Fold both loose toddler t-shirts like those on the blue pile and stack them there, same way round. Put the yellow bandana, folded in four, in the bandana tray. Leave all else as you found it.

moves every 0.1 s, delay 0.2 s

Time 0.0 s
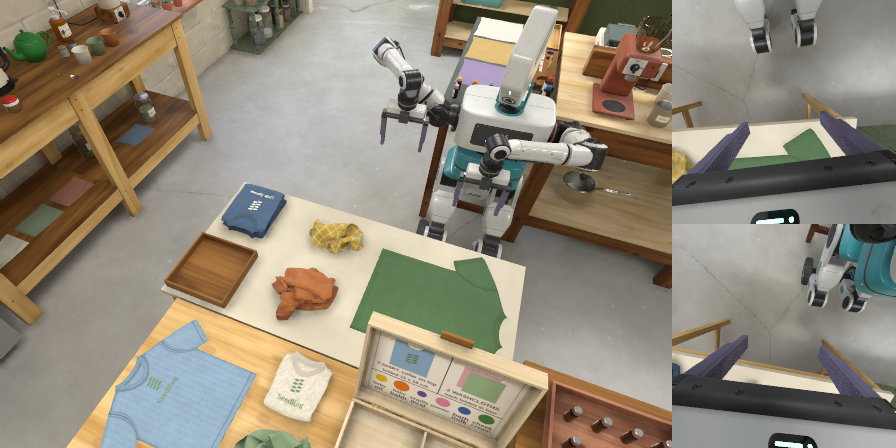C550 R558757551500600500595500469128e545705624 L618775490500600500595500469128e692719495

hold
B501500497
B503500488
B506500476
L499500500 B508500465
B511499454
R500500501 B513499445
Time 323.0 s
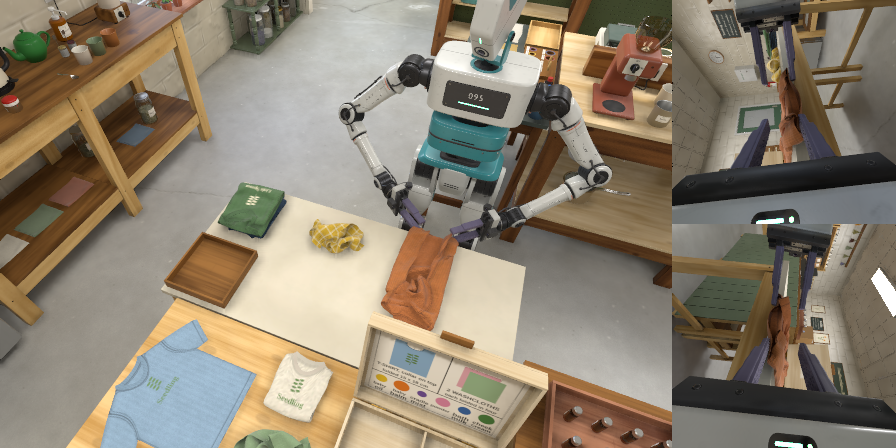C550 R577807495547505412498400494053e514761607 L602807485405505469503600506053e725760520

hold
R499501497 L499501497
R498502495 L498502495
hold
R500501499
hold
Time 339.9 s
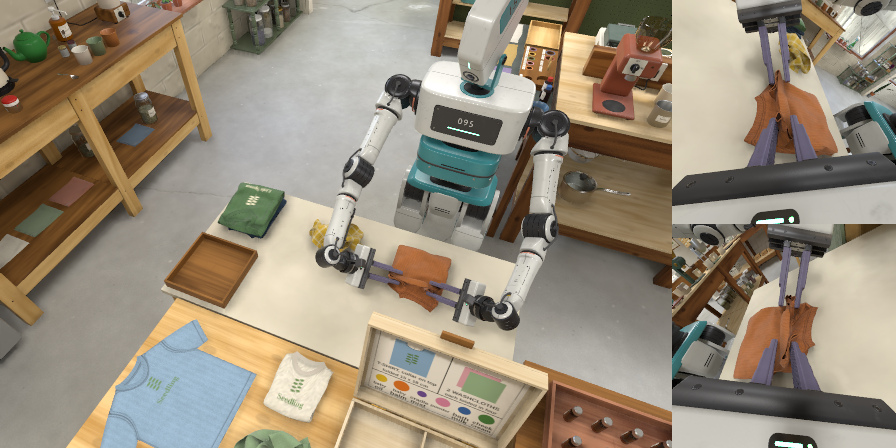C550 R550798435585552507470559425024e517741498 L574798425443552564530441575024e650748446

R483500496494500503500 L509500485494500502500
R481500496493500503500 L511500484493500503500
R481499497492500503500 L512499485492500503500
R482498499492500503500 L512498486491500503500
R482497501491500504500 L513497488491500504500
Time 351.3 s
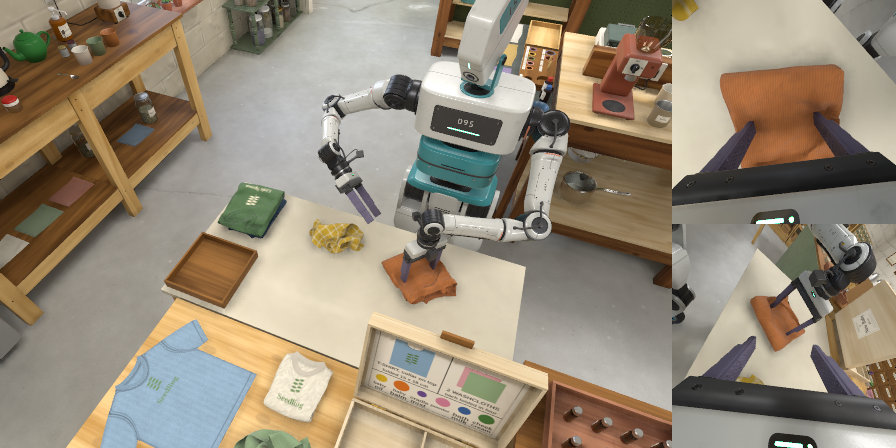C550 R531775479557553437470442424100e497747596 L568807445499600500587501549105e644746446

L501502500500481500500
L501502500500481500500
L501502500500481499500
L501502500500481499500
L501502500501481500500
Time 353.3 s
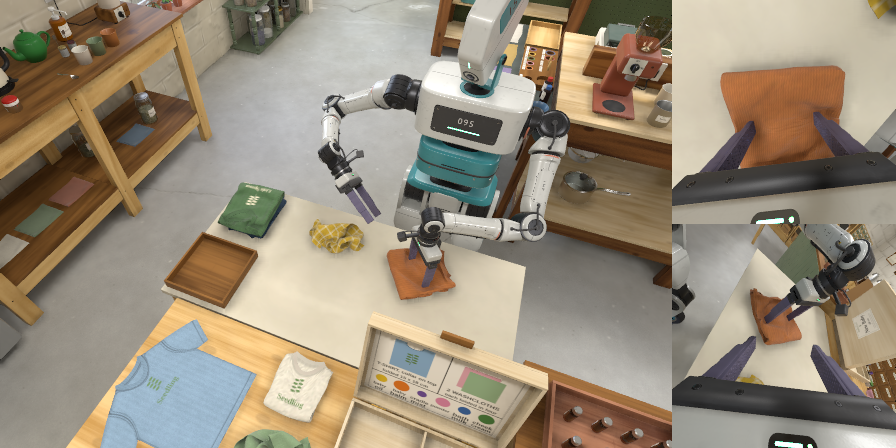C550 R531775479557553437470442424100e497747596 L569807447500600499470500595105e643752451

L503502505501481500500e502501501
L503502506501481500500e503498498
L503502506501481500500e503500499
L503502506501481500500e502500499
L503502506500481500500e502499498
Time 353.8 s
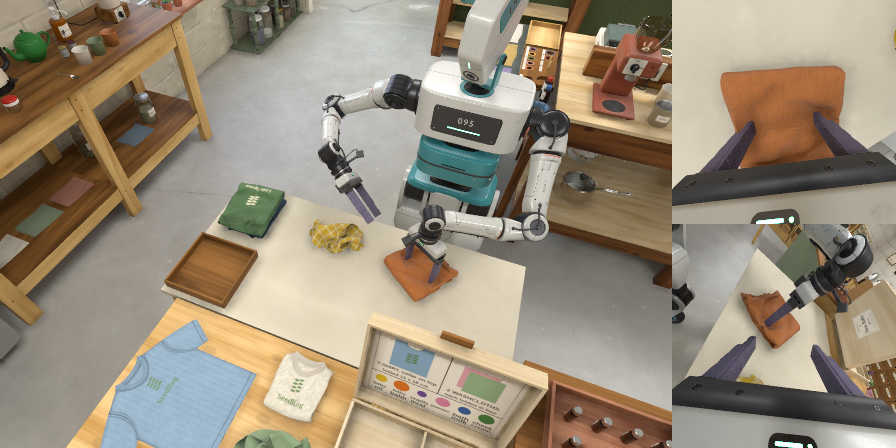C550 R531775479557553437470442424100e497746596 L570808449499600499439500579105e645751450

L503502506500481500500e502501500
L504502506501481500500e502504502
L504502506501481500500e503502501
L504502507501482500500e503499499
L505502511501486500500e504501500
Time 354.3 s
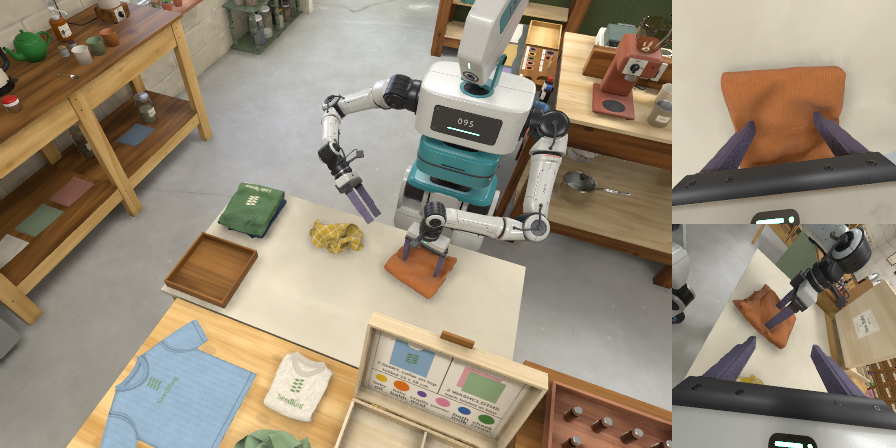C550 R531775479557553437470442424100e497747596 L571808453500600499416500554105e646752450

L507502514501490500500e504504502
L508502516e505501499
L508502517e505497496
L508502518e505499498
L509502518
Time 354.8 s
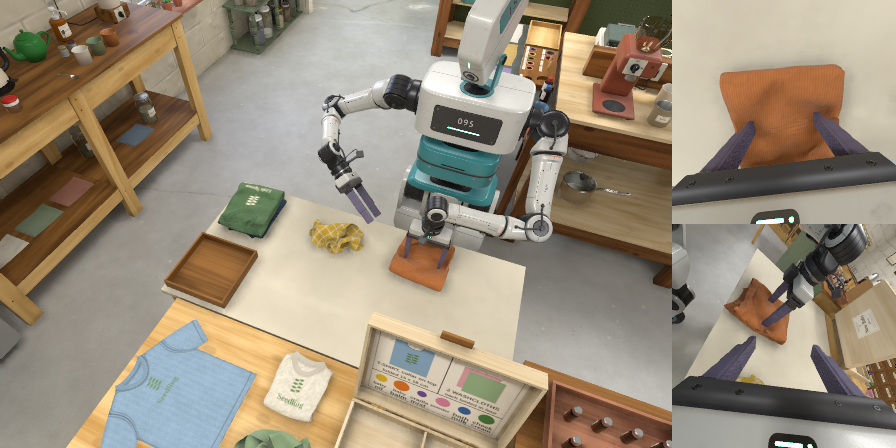C550 R531775479557553437469443424100e497747596 L574808459499600499407500538105e648752449

L509502518
L508502518e503499499
L508502518e502495496
L508502517e502498498
L507502514e502501501
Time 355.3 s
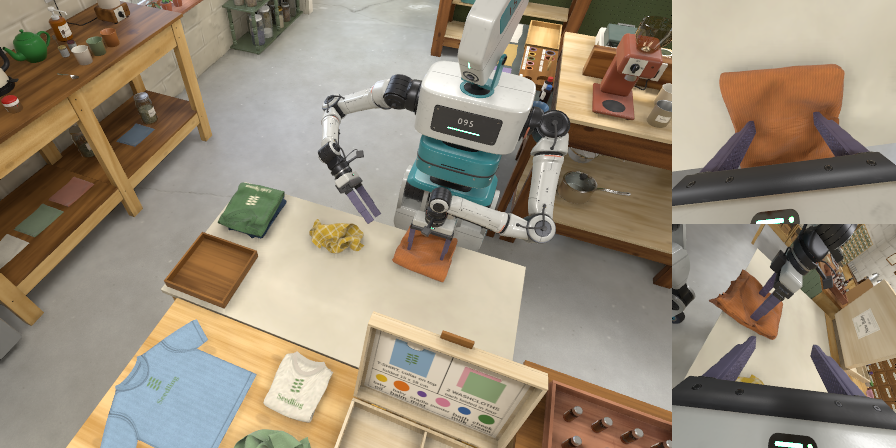C550 R531775479557553437470442424100e497747596 L578808468499600499407500538105e650752449

L506502511
hold
hold
hold
hold
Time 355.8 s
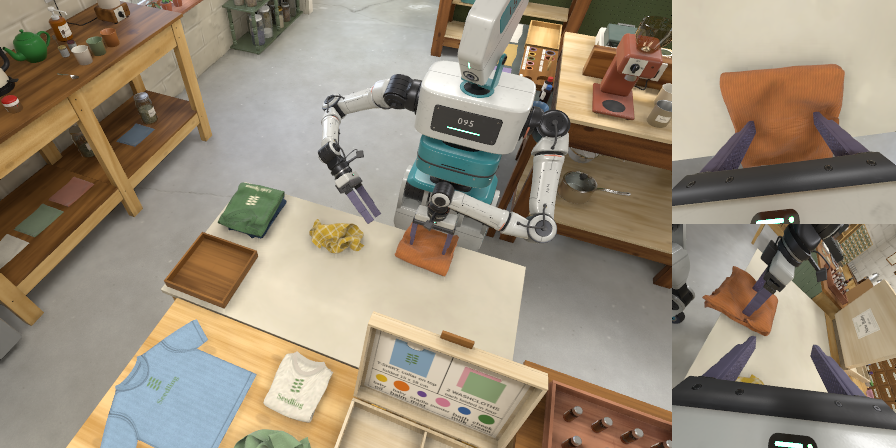C550 R531775479557553437470442424100e497746596 L580808473499600500407500538105e651752449

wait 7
L502502502500497500500
L502502502500495500500
L501502502501494500500
L501502502501494500500e500498498
hold
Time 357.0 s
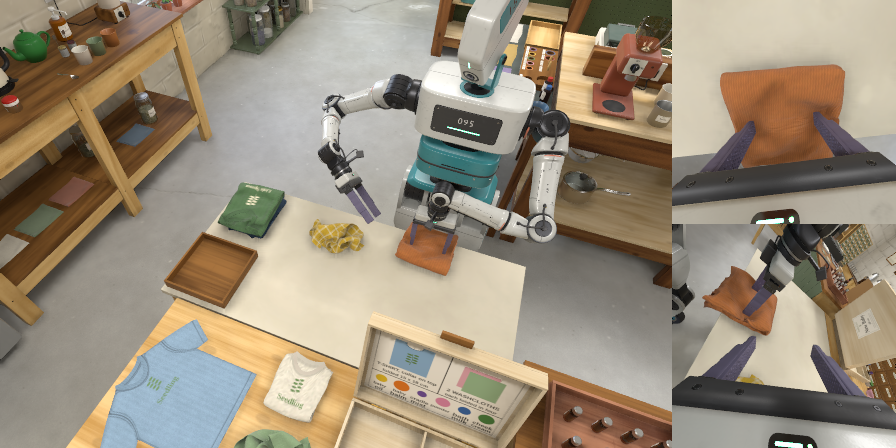C550 R531775479557553437470443424100e497746596 L581808473500600499406500535105e651752449

hold
hold
hold
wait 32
L501494500
L500484500e496488492
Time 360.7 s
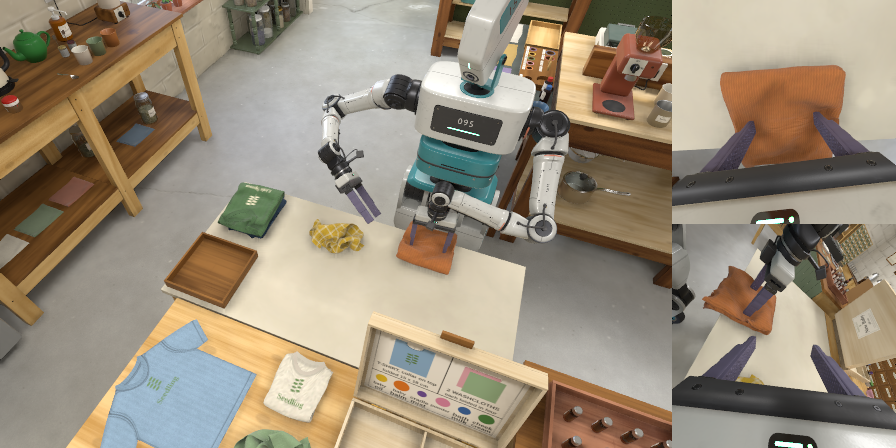C550 R531775479557553437470442424100e497747596 L581808474500600500404500530105e651751448

L500473499e493474484
L499467498500501500500e493468482
L500474496501506502500e500475487
R500500500 L500484494501511504500e510485490
L501488489501514506500
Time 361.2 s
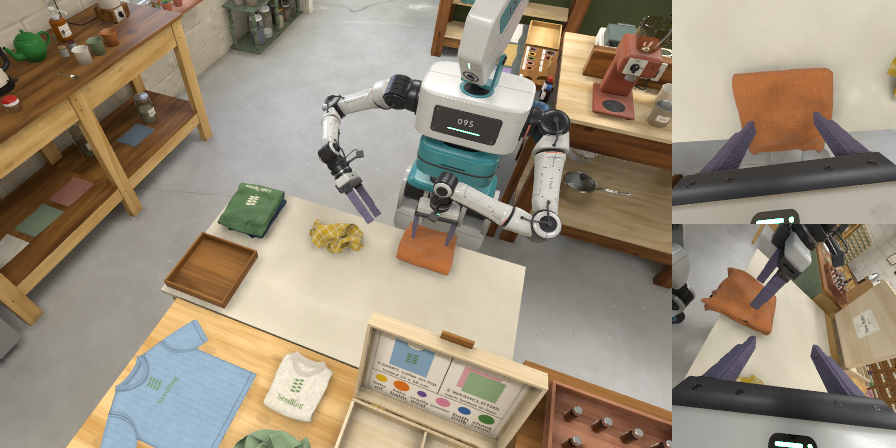C550 R531775479557553437470443424100e497747596 L581797473500600500405500530105e648742443

L502489484501515506500
L505489481501515506500
L506489478501515506500
L508490478501515506500
L509491478501515506500
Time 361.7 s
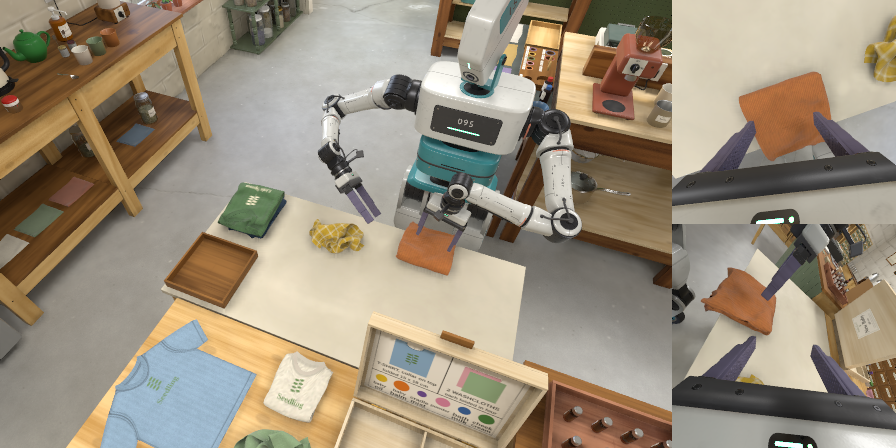C550 R531775479557553437470442424100e497747596 L582789465489599503417489555105e658735438

L510492480501515506500
L511493483501515505500
L511495487499514505500e524501504
L510496491496513506500e523504506
L509498494494513507500e522501506
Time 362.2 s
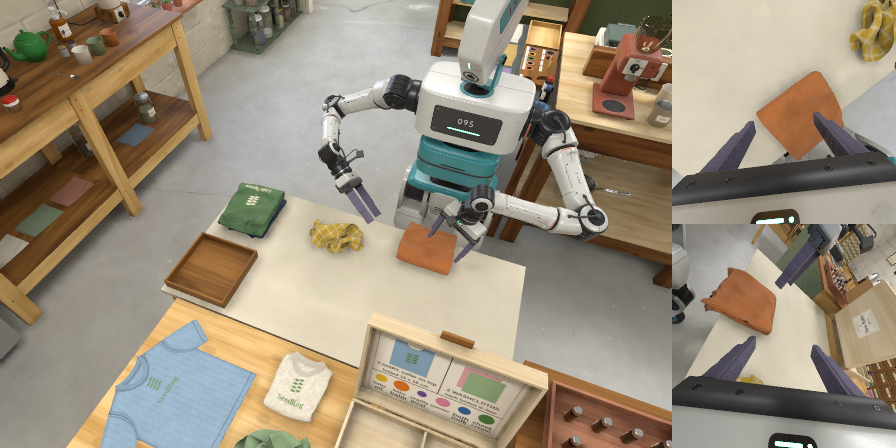C550 R531775479557553437469443424100e497747596 L588784455480597509438480576105e673731438

L507498494492512507500e522498505
L506498494491511507500e522497505
L506498495490511508500
L507498495491511508500
L508498495491511507500
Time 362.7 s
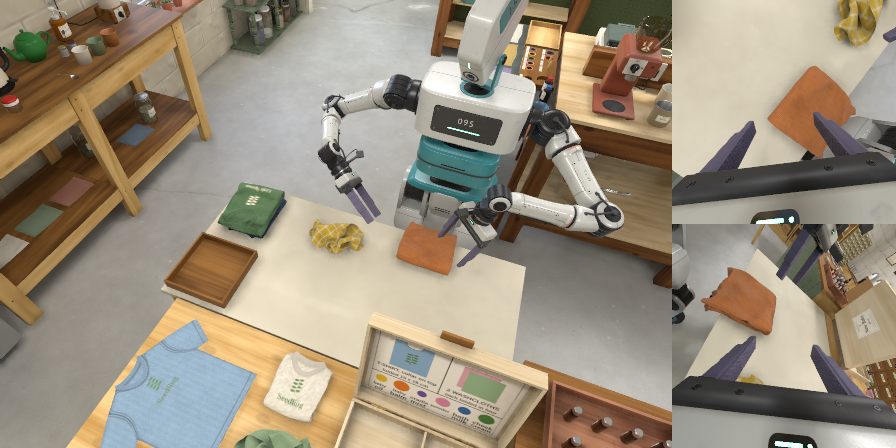C550 R531775479557553437469443424100e497747596 L592783451468595502460485590105e686731441

L508498495491511507500
L508497495491511507500
L508497495491511507500
L508498494491511508500
L509498495492511508500
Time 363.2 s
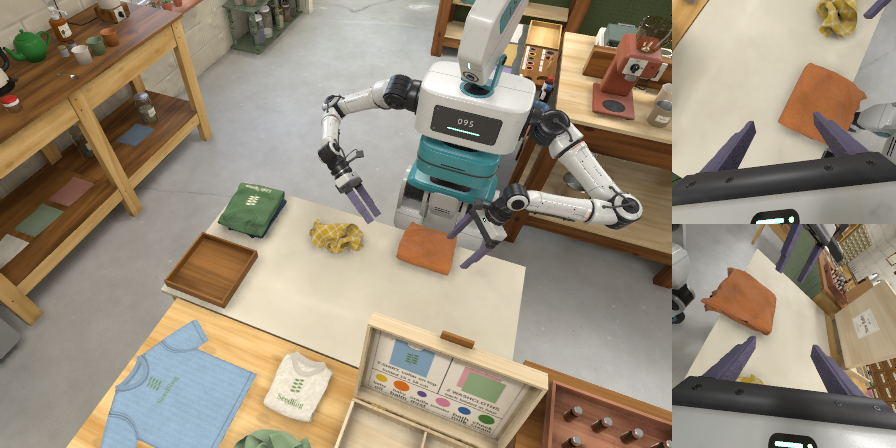C550 R531775479557553437470443424100e497747596 L596782449456590494480496598105e700729447

L510497495491511507500
L510497495491511507500
L510498495491511507500
L510498496492511508500
L510498496492511508500
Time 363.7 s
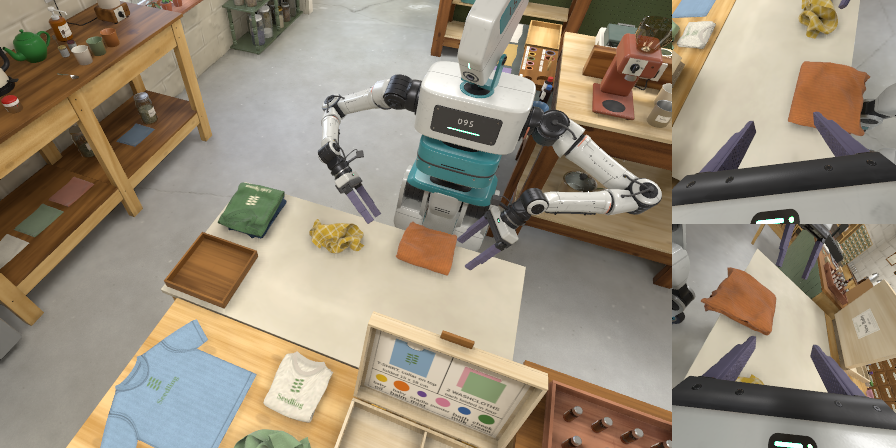C550 R531775479557553437470443424100e497747596 L601780446441580490502514599105e715724456

L510498495491511507500
L511498496491512507500
L511498496491512508500
L512498496491511508500
L512498496491511507500
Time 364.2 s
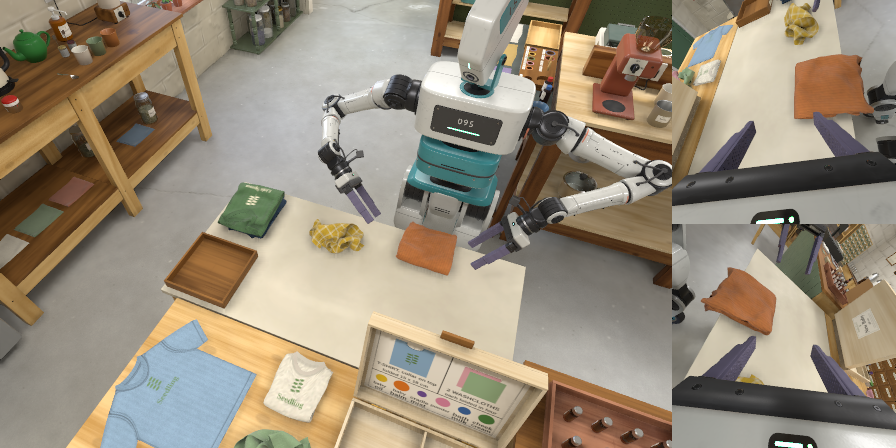C550 R531775479557553437469443424100e497747596 L607779444428569492520531593105e725715466

L512498496491511507500
L509499497492510506500
L506499498494507504500
L503499499
L501499500499501501500
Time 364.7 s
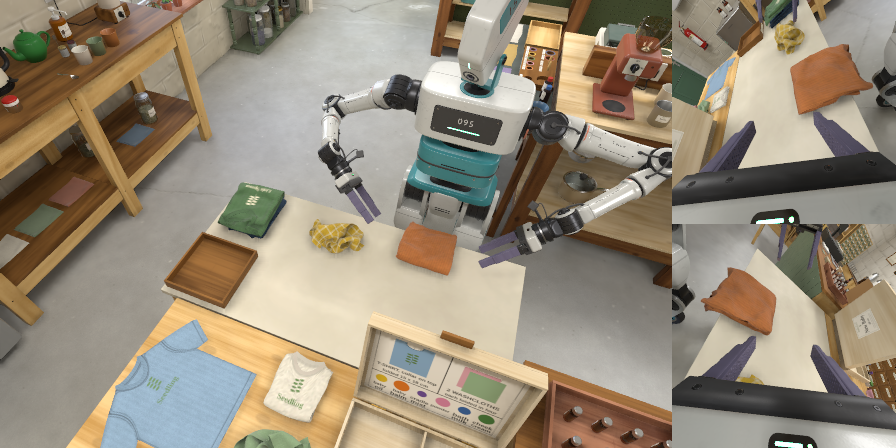C550 R531775479557553437470442424100e497747596 L613778442420560496531547583105e730709473

hold
hold
B498500500
B491500500
B477500500
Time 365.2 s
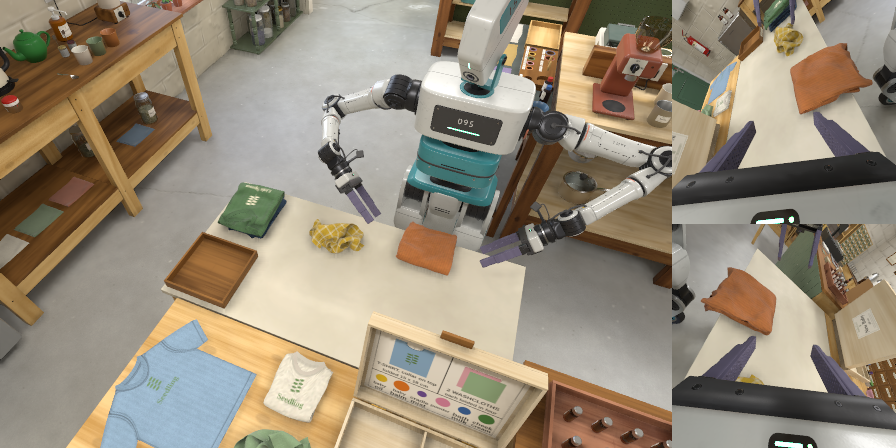C550 R531775479557553437470443424100e497747596 L613778441418558497532550581105e730709474

B462500500
B451500500
B445500500
B445500500
B451500499
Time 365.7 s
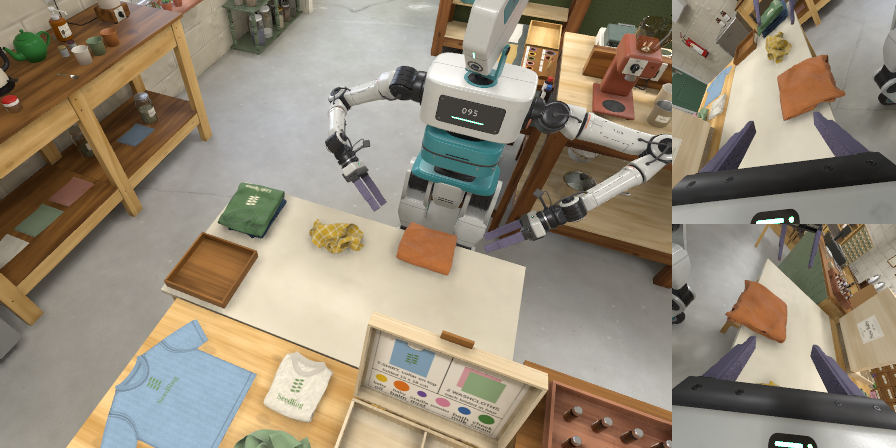C550 R538775495557553437470443424100e503747609 L621778458418558497532550581105e736709487

B462500499
B476500500
hold
hold
R500502498500500500500 L499501498500500500495 B500500500
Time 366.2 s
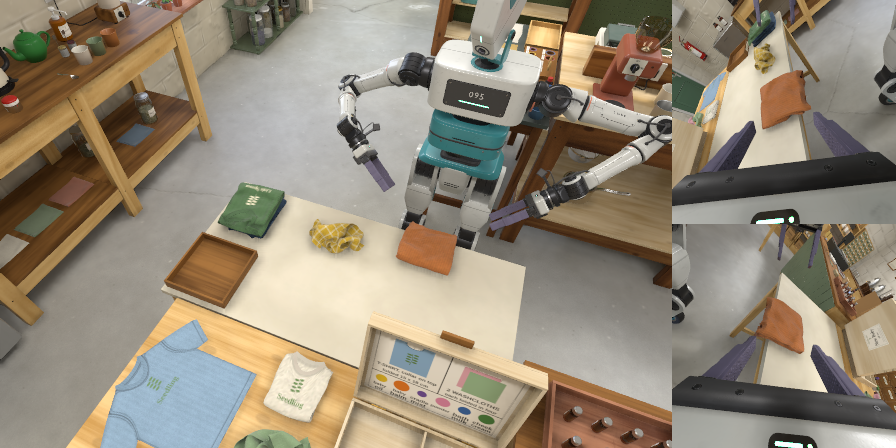C550 R547775515557552437469442424100e513747631 L629778478418558496532550580105e746709509

R502503496499501502500 L497502500497500500500
R506505493497502504500 L495504502494499501500
R508509487496503506500 L491507501492498502500
R509512484495504507500 L489509500490498502500
R508511489495504506500 L491508501490499502500
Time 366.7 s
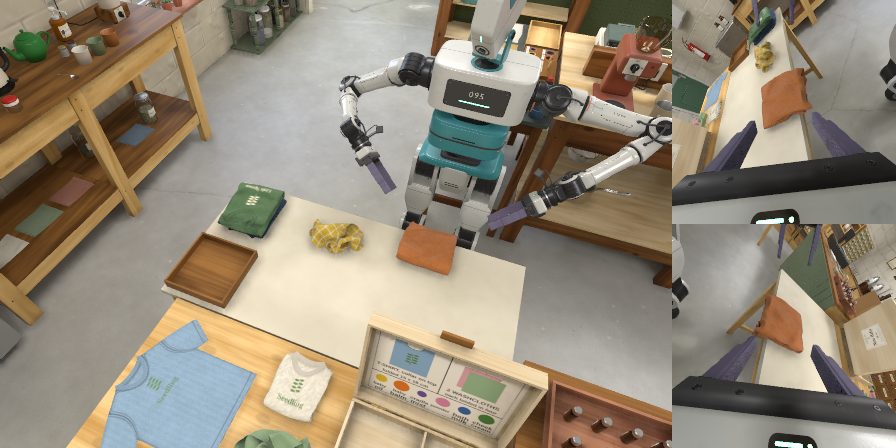C550 R548777512554553434470439427100e513747631 L627779477418557492531555578100e746709509

R506508493496503505500 L493506501492499502500
R505507494497502504500 L495506501494500501500
R504507495497502504500 L495506501494500501500
R504507495497502504500 L495506500493499501500
R505509496496502504500 L495507501493498502500
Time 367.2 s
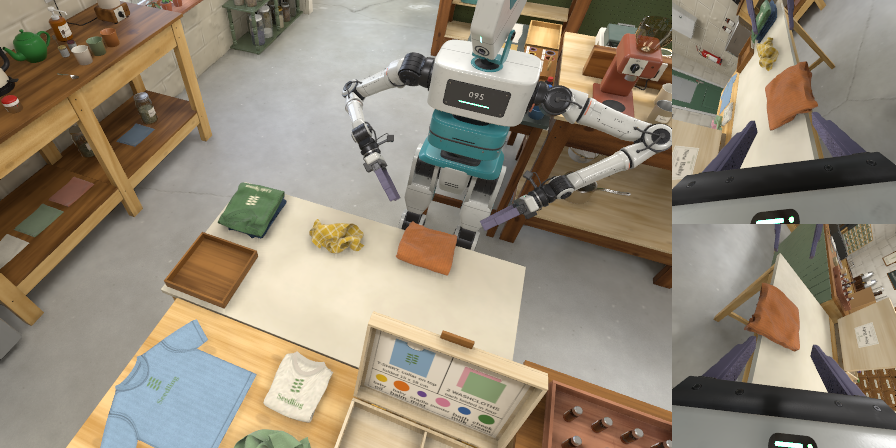C550 R552782507544552427473431433100e517752630 L623783478416552483528567569100e744714507

R505509496495502504500 L495508501492499502500
R506511497494502504500 L496509500492499502500
R506514498492502505500 L496512501490499503500
R507517500489502506500 L497517503488498504500
R508518502488501506500 L499520505487498504500
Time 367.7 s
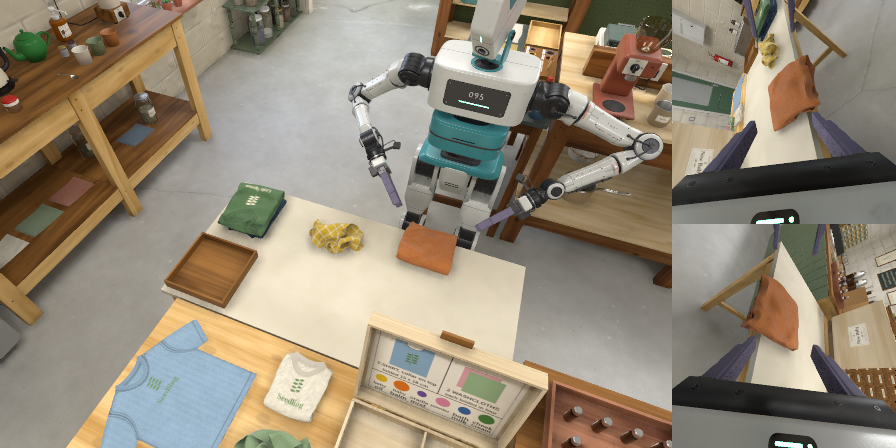C550 R555788504538548421476422442100e523757632 L620787478415545474524577559100e744725512

R508518502488501506500 L499520506487498504500
R507515501490501504500 L498517506490499503500
R507511501493500503500e481489496 L498512505493500502500
R510506498493498502500e459481481 L498509504494500502500
R505508500494498502500e446471469 L498509504494500503500
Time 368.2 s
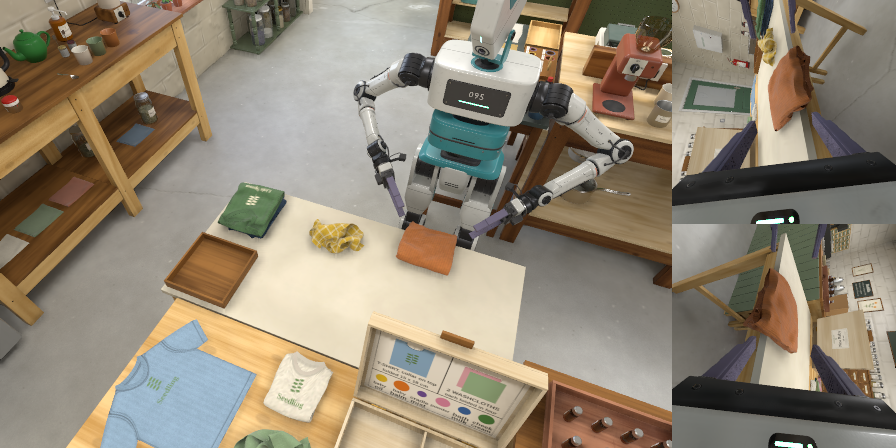C550 R559796505532534411483410459100e529757637 L619797481413533464517590541100e742746534

R499514503494498503500e453473465 L497510506493502504500
R502515504491496503500 L495512508491504505500
R509514504489493503500 L495513508490505505500
R512514505489492503500 L495514509490505505500
R512513504489493502500 L495514510490505505500
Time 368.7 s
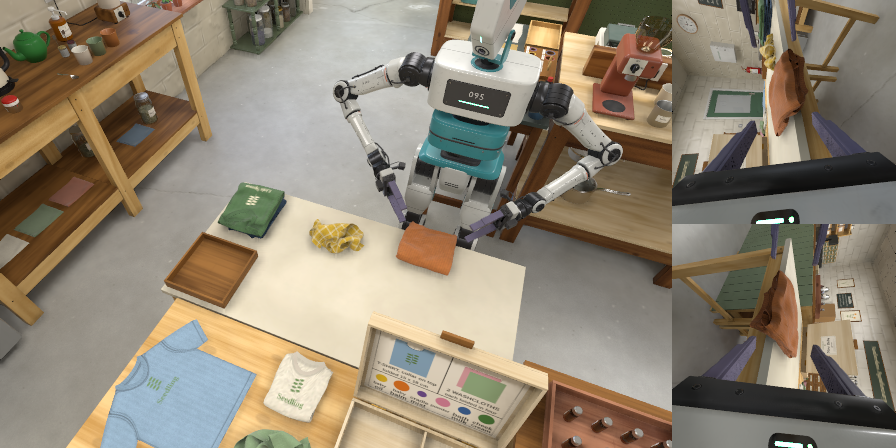C550 R562803506535522409490404473100e508746623 L617803484409521463511596526100e738753539

R512513504489493502500 L495513510490505505500
R510511503491494502500 L496511508492504504500
R507508502494496502500 L497508506494503503500
R504505501497498501500
L500501501
